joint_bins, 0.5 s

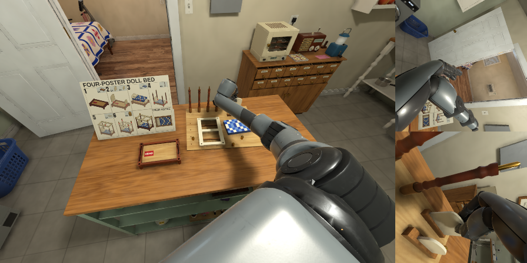R joints 27 47 -22 59 2 -60 33, 613 -630 92, -22 -54 -81, 89 -45 6, 0, tips 16 38 123, 24 54 125, 6 54 124, -13 41 59. L joints -35 98 84 137 -103 52 -14, 431 153 630, 67 -73 13, -71 -59 38, 96, tips 17 13 122, 29 -106 123, 6 -107 125, -18 -107 121. Torso joints 749. Base. Head -33 50. Camera 115 -42 660, 54 -35 -76, -54 -84 0

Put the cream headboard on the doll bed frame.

126 140 130 148 139 114 122 0 128 128 128 128 128 128 128 128 128 128 129 127 128 128 128 128 129 128 127 255 128 128 128 128 128 128 128 128 128 128 128 128 127 128 128 128 128 128
